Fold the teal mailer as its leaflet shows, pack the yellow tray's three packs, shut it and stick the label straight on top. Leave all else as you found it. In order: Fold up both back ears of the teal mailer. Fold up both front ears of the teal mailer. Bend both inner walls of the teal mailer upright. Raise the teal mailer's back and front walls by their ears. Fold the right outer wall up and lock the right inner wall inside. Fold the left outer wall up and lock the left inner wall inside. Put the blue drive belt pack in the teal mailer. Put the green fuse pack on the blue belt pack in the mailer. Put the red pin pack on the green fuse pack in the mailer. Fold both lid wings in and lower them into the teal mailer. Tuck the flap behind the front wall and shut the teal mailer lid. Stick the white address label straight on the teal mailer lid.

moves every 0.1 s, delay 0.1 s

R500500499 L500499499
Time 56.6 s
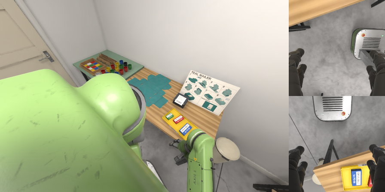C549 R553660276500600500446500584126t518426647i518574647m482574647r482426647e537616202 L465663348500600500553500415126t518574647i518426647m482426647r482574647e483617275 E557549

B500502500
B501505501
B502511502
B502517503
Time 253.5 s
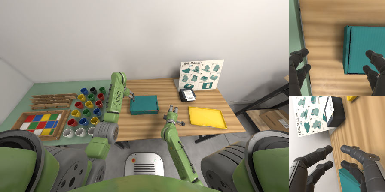C554 R554664336532541586486591462015t518484646i518516647m482516647r482484647e559635210 L461663360501600507600499503115t518566647i518434647m482435647r482566647e453618280 E500554

B497488500
B494476501
B490463501
B488453501
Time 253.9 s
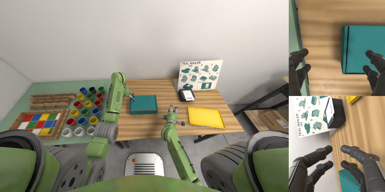C555 R555664336532541585486591462015t518484646i518516647m482516647r482484647e562635209 L462664359501600507600498503115t518566647i518434647m482435647r482566647e456618279 E500554

B486446501
B486443501
B486443501
B487446501
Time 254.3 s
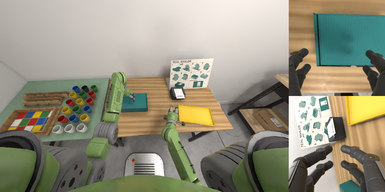C554 R554664336532541586485591462015t518484646i518516647m482516647r482484647e559635210 L461663360500600508600499503115t518566647i518434647m482435647r482566647e452619280 E500554

B488452501
B490461501
B493472500
B496485500
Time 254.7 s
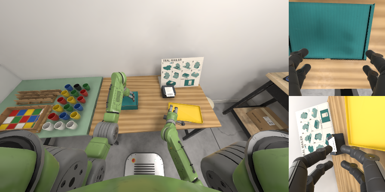C554 R553664336532541586485591462015t518484646i518516647m482516647r482484647e558635210 L460663360500600507600500503115t518566647i518434647m482435647r482566647e451618281 E500554

R496498500500500499500
hold
hold
hold
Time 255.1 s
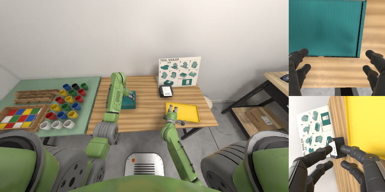C554 R553664336532541586486591462015t518484646i518516647m482516647r482484647e559635210 L460663360500600508600499503115t518566647i518434647m482435647r482566647e452619281 E500554

hold
hold
hold
hold
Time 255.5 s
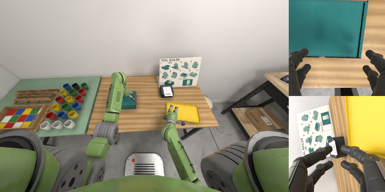C554 R553664336532541586486591462015t518484646i518516647m482516647r482484647e559635210 L460663360500600508600499503115t518566647i518434647m482435647r482566647e452618280 E500554

hold
hold
R500502506501498499500t500497500i500503500m500503500r500497500 Lt500497500i500502500m500502500r500498500
R502506515502496498500t500494500i500506500m500506500r500494500 Lt500491500i500507500m500507500r500492500
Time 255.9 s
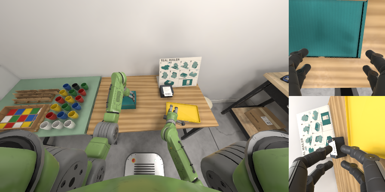C554 R554664336532541586486591462015t518484646i518516647m482516647r482484647e559635210 L461664360501600507600499503115t518566647i518434647m482435647r482566647e453618280 E500554

R504511528504493497500i500506500m500506500 Lt500488500i500511500m500511500r500489500
R505516538506491497500 Lt500490500i500511500m500511500r500489500
R505519545506490496500 Lt500494500i500511500m500511500r500489500
R504520548506490496500 Lt500496500i500511500m500511500r500489500
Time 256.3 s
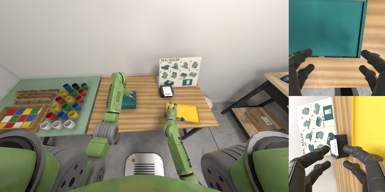C554 R555668348526535590493594466027t518478646i518521647m482521647r482479647e553638216 L460663360500600508600499503095t518555647i518444647m482445647r482556647e453619280 E500554

R503521546505492497500 Lt500496500i500511500m500511500r500489500
R501521541503494498500 Lt500494500i500511500m500511500r500489500
R500517530 Lt500493500i500511500m500511500r500488500
R499512519 Lt500492500i500512500m500512500r500488500
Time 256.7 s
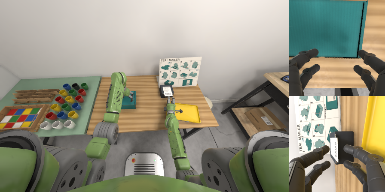C555 R556678369516527595501596472028t518478646i518522647m482522647r482478647e548643235 L461663359501600507600499503074t518548647i518458647m482459647r482542647e453619280 E500554

R498506508500500500500 Lt500492500i500512500m500512500r500488500
R498502502 Lt500491500i500512500m500512500r500488500
Lt500489500i500513500m500512500r500488500
Lt500488500i500506500m500506500r500494500
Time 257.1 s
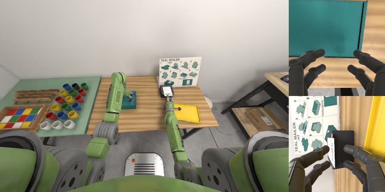C555 R556680373516527595502596472028t518478646i518522647m482522647r482478647e548643238 L461663359500600507600499503054t518539647i518470647m482470647r482530647e453619280 E500554

Lt500488500i500506500m500505500r500495500
Lt500494499i500502499m500502499r500498499
Lt500492497i500515495m500515495r500485495
R501500500 L501500500t500498500i500501500m500501500r500499500
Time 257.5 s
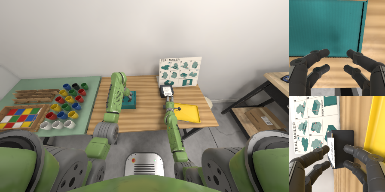C554 R556681373516527595502596472028t518478646i518522647m482522647r482478647e548643238 L461663359501600507600499503032t518526647i518478647m482478647r482522647e453618280 E500554

Lt500496499i500506498m500506498r500494498
R500499499 Lt500487496i500516494m500516494r500484494
Lt500498501i500496501m500496501r500504501
hold
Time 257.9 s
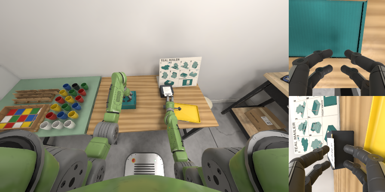C554 R556681373516527595502596472028t518478646i518522647m482522647r482478647e548643239 L461664360501600507600499503017t518520645i518487644m482487644r482514644e453618280 E500554

R500499501t500505500i500495500m500495500r500505500
R500499505
R499499509i500495500m500495500r500505500
R499499513t500505500i500495500m500495500r500505500
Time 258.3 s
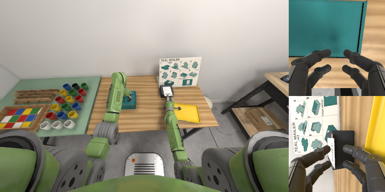C554 R556680374516527595502596472021t518482646i518519647m482519647r482481647e548643240 L461664360501600507600499503024t518520647i518480646m482480646r482520646e453619280 E500554

R499500514t500505500i500495500m500495500r500505500
R500499511i500495500m500495500r500505500
R500499506t500505500i500495500m500495500r500505500
Rt500505500i500495500m500495500r500505500
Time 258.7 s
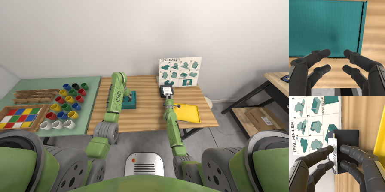C555 R556680379516527595502596472010t518487646i518514647m482514647r482486647e548643245 L461664360501600507600499503025t518521647i518479646m482480646r482521646e453619280 E500554

Ri500495500m500494500r500505500
Rt500505500i500495500m500494500r500505500
Rt500505500i500495500m500495500r500505500
Rt500506497i500491495m500491495r500510495
